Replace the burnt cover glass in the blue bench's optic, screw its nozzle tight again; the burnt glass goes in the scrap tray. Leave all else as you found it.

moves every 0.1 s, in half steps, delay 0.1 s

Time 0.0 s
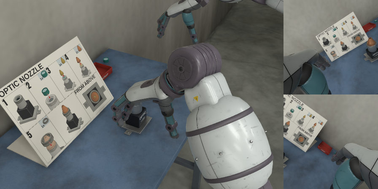C538 R531652538500600500409500542119t521486652i530630654m506630655e629634609 L500645406501600500590499457119t521513652i530370654m506370654e571666325

hold
B505500506
B518500521
B534501540
B547502554
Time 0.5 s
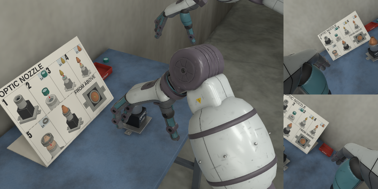C538 R526651534499600500408499539119t521486652i530630654m506630655e624634609 L500644401500600500592500460119t521514652i530370654m506370654e572666324

B551503558
B546502552
B532501537
B514500517
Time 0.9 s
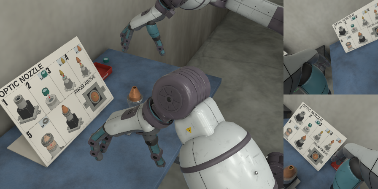C538 R495653514501600500403501525119t521486652i530630654m506630655e583634603 L489646379501600501597499474119t521514652i530370654m506370654e575666313

hold
hold
hold
hold
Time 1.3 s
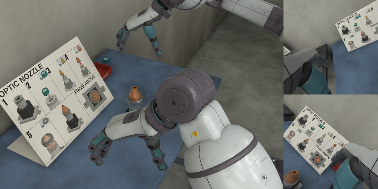C538 R494651512500600500403500523119t521486652i530630654m506630655e576634601 L491645377500600501597500476119t521514652i530370654m506370654e576666311

hold
hold
hold
hold
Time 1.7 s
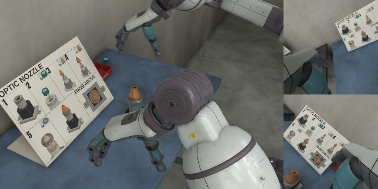C538 R494652512500600500403500523119t521486652i530630654m506630655e576634601 L490645377501600501597499476119t521514652i530370654m506370654e576666311

hold
hold
hold
Ri501500500m501500500
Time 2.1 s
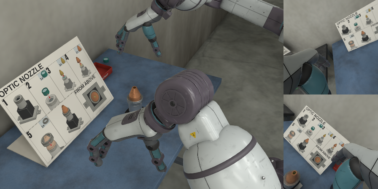C538 R494652512500600500403500523119t521486652i530629654m506630655e576634601 L490645377501600501597499476119t521514652i530370654m506370654e576666311

Ri503500500m502500500
Ri503500500m503500500
hold
hold
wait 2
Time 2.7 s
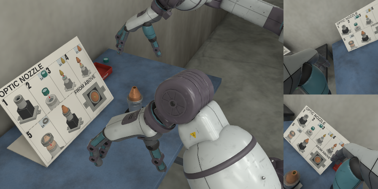C538 R494652512500600500403500523119t521486652i533629654m509630655e576634601 L490645377501600501597499476119t521514652i530370654m506370654e576666311

R499500498500498500500i501499501
R496500483500490500500t500503501i501494501m500496500
R494500464500480500500t500507501i500490501m500493500
R491502444500472500500t500510501i500490500m500490500
R489504436500466500500t500510500i500494498m500490500
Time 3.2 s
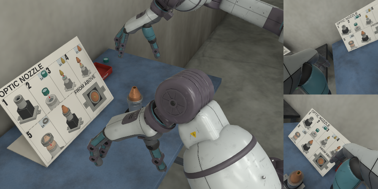C538 R493652507500600500401500515110t522492653i533620656m509625654e574634600 L490645377501600500597499476119t521514652i530370654m506370654e576666311

R487510433500464500500t500510500i500494499m500489500e477508476
R487516435498464500500t500510500i500496500m500489500
R489528442498464500500t500506500i500495500m500495500
R490538448498464500500t500501500i500499500m501500500
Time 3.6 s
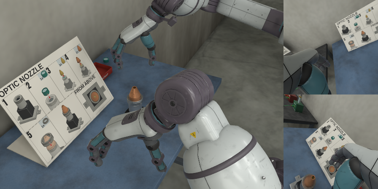C538 R490655493500600501401501487085t522505653i533612655m509610654e568637593 L490645377501600500597499476119t521514652i530370654m506370654e576666311

R492544465498468501500t500507500i500496500m500497500
R496544483498474501500t500501500i500499500m500498500
R501528496t500504500i500497500m500497500
R502512500500494500500t500499500i500499500m500499500
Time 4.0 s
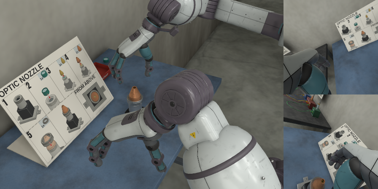C538 R489663488500600500405500469080t522509653i533609655m509609654e567644593 L490645377501600501597499476119t521514652i530370654m506370654e576666311

hold
hold
hold
R500500502498522500500
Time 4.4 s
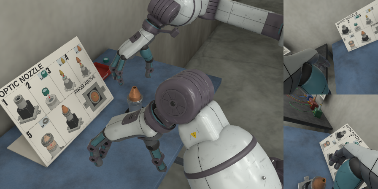C538 R489663488500600500405500469080t522508653i533608655m509608655e567644593 L490645377501600501597499476119t521514652i530370654m506370654e576666311

R500500500498546500500t500505500i500497500m500497500e489476485
R500500498500570500500t500501500i500499500m500499500
R501498496502586500500t500503500i500498500m500498500
R499498496502596500500t500499500e455458430
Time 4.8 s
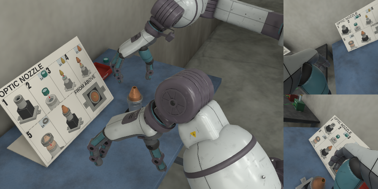C538 R489663488501600499400501502076t522511653i533607655m509607655e565641590 L490645377501600500597499476119t521514652i530370654m506370654e576666311

R499500496502602500500e460424425
R499500498504604499500e470384417 Le500498500
R500498498504602499500e480360409
R500494498504602499500e491352399
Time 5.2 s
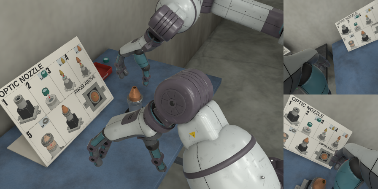C538 R489664488500600498431502572075t522510653i533606655m509606655e557620572 L490645377501600500597499476119t521514652i530370654m506370654e576666311

R502496499504604499500e500352387
R500496500504606499500e505370382
R500498500504602499500e504400386
R500512500502580500500e497452419
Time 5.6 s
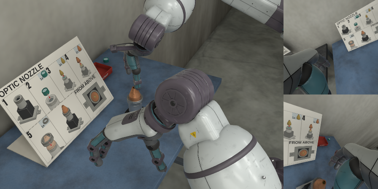C538 R490664487500600499495501600075t522510653i533606655m509606655e558596551 L490645377501600500597499476119t521514652i530370654m506370654e576666311

R500530498502554500500e487494450
R500544498500540498500e486508464
R500546498500536498500e490500463
R501542496500536500500e488508471
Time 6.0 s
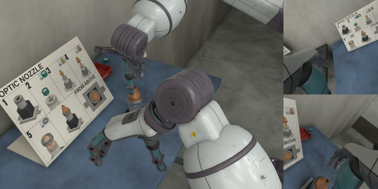C538 R490671487500600500528500596075t522510653i533606655m509606655e556595542 L490645377501600500597499476119t521514652i530370654m506370654e576666311

R500542498502536500500e486520480
R500544500500536498500e487518478
R500544502500532498500e492506473
R500538500500520500500e496502483
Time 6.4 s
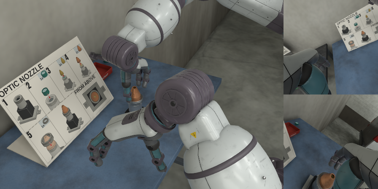C538 R490678487500600500548500588075t522510653i533606655m509606655e554597539 L490645377501600500597499476119t521514652i530370654m506370654e576666311

R500530498
R500516500
hold
hold
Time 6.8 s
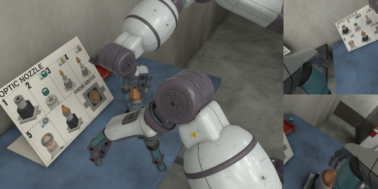C538 R490684487500600500553500585075t522510653i533606655m509606655e553599537 L490645377501600501597499476119t521514652i530370654m506370654e576666311

hold
hold
R493500496t500503500i500497500m500496500
R487500493t500507500i500493500m500493500
Rt500510500i500490500m500490500
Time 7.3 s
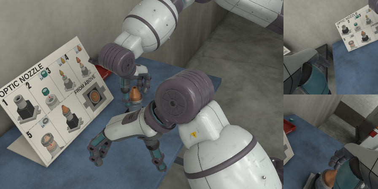C538 R488684486500600500553500585069t522513653i533603655m509602655e552599536 L490645377501600500597499476119t521514652i530370654m506370654e576666311

R497500497500498500500t500511500i500489500m500490500
Rt500510500i500489500m500494500
Rt500504500i500499500m500499500
Rt500503499i500498499m500496498
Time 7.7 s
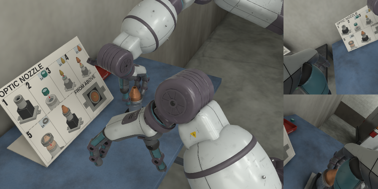C538 R488684486500600500553500585053t522522654i534594655m509596655e552599535 L490645377501600500597499476119t521514652i530370654m506370654e576666311

R499500498500498500500t501514497i499493498m500491497
R499500498500480500500t501524495i499486498m499486496
R500498498500460500500
R500498498500436500500t501525494i498484497m500483496e519472523
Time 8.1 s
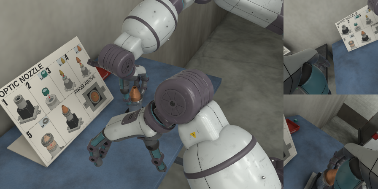C538 R488684486500600500541500591049t522525653i534593655m508596654e553598536 L490645377501600501597499476119t521514652i530370654m506370654e576666311

R502498499500420500500
R502498500500408502500i498485497
R504500499498404501500e525492578
R504500501498402500500e523514596
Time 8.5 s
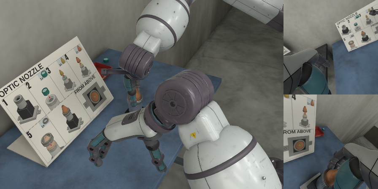C538 R488684486500600500483500599049t522524653i534592654m509594654e557594546 L490645377501600501597499476119t521514652i530370654m506370654e576666311

R502500500498400500500e522532608
R504500501500402502500
R504498501498406501500
R504500501498420501500
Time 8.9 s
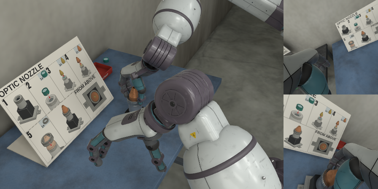C538 R489684486500600501431500573049t523523653i534591654m509594654e560598561 L490645377501600501597499476119t521514652i530370654m506370654e576666311

R504500501498436501500e531514569
R504500501498462501500
hold
R502500500
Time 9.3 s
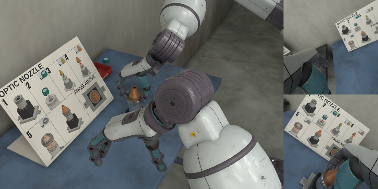C538 R489684486500600500409500542049t523523653i534591654m509594654e566600573 L490645377501600501597499476119t521514652i530370654m506370654e576666311

hold
hold
R504500501t500514498i499493499m500493499
R506502499501500502500t499500500i500499500m500499500
R510504500503500507500t500499500i500501500m500501500
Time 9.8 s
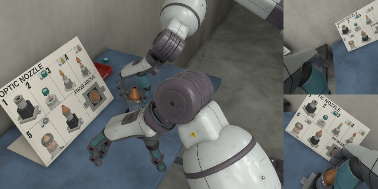C538 R489684486499600500409499542051t523523653i534593655m509595655e566600574 L490645377501600501597499476119t521514652i530370654m506370654e576666311

R518508502506500510500t500499500
R529512509507500514500t500499500e503510513
R538516513510500519500t500498500i499498500m500499500e501526523
R542520512511500523500t500495500i499498499m500502499
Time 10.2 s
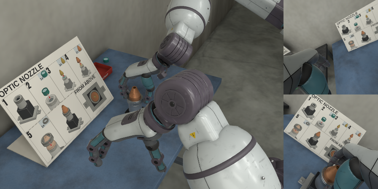C538 R492685488489599505410488542059t523522653i536603655m509598655e567602576 L490645377501600501597499476119t521514652i530370654m506370654e576666311

R541520501511500523500t499492500i498498499m500506499
R524516477508500516500t499490500i497497500m500510500
R506510456504500507500t499489500i498497500m500511500
R492504449t499489500i499495501m500510500e473498450
